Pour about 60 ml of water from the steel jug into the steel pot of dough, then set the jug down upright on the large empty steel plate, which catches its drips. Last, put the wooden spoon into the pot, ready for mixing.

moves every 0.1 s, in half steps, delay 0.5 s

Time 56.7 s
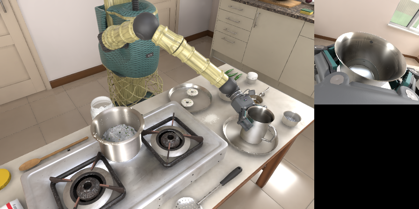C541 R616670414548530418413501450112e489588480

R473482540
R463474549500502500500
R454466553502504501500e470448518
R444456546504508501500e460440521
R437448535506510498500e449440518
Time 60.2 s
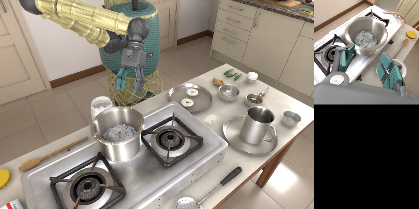C541 R471622414482575436410515542071e371564492

R399512479512520499500
R401518479512518499496
R406530479510518499500
R412538482510518499496
R421546484508516500500e468580496
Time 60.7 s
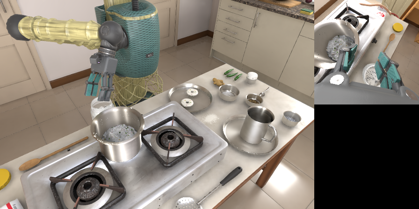C541 R442625407474582449420511558058e350591486

R428556484508514500497e471588493
R436568486508512500500e474586496
R448570491506510500500e478572502
R460574496504510501500e481560505
R470576497504508501497
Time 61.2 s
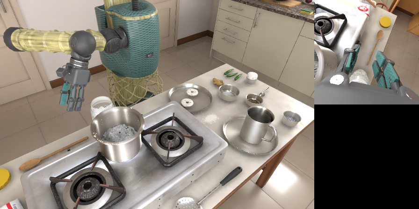C541 R415633402469587463431506572047e336611488

R479578499502506499500
R484578502502504499500
R488580503502504501500
R492578502502504501500
R494570502
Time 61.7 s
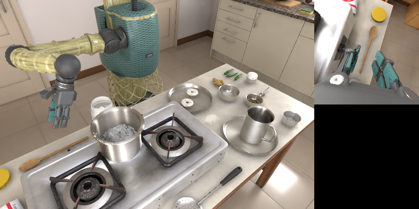C541 R401654398466590472439502579041e331630489

R492560502500502500500
R496542501499502498500
R498528501
R499514502
R501504502
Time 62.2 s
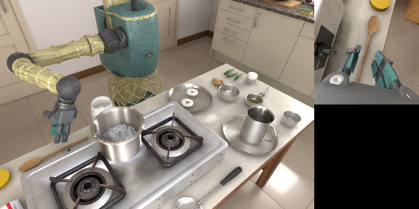C541 R397674398465590475441500581041e328638490

hold
hold
hold
hold
hold
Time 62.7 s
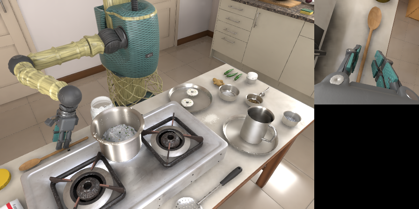C541 R396682398466591475442501582041e327643491

hold
hold
hold
hold
hold
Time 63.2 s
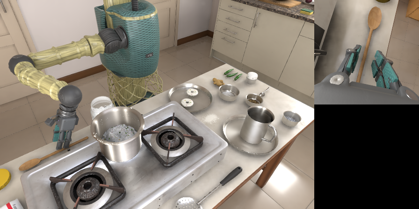C541 R397682398466591475442501581041e327643491

hold
hold
hold
hold
hold
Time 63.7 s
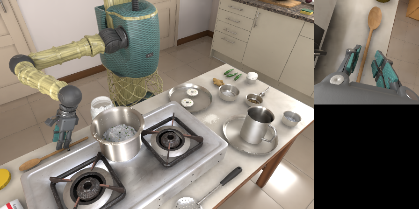C541 R396682398466591475442501582041e327643492

hold
hold
hold
hold
hold
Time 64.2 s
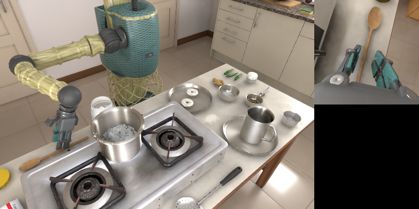C541 R396682398466591475442501582041e327643492

hold
hold
hold
hold
hold
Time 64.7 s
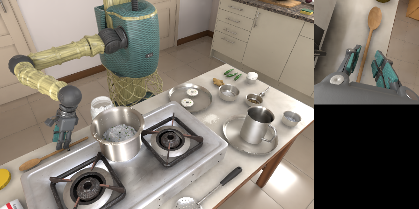C541 R396682398466591475442501582041e327643491

hold
hold
hold
hold
hold
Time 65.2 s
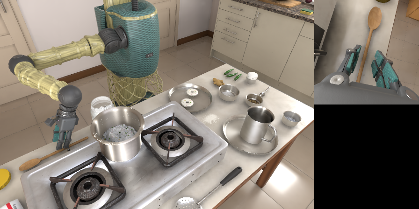C541 R397682398466591475442501581041e327643491

hold
hold
hold
hold
hold
